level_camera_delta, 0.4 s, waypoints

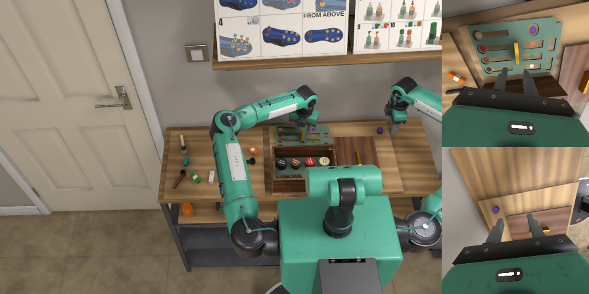R 556 1481 1163, 0 100 0, -3 0 -100, 53. L 206 1529 1197, 0 100 0, 94 0 -35, 34. Base. Camera 1637, -7 80 59, 100 9 0

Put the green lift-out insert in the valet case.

R500500500 L508529526501470500500
